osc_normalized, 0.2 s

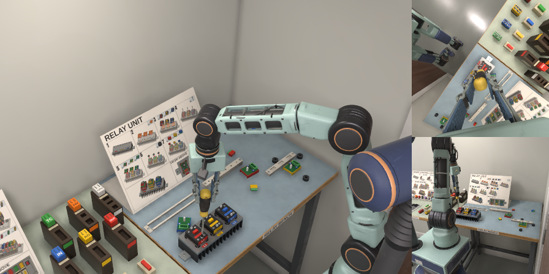R 443 216 271, 0 -1 -100, 52 85 -1, 31. Base. Camera -337 883 1382, 58 -49 -65, -62 -78 4

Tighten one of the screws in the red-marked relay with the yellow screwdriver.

[-0.010, 0.006, 0.000, 0.000, 0.000, -0.625, 0.68, 0.000, 0.000, 0.000]
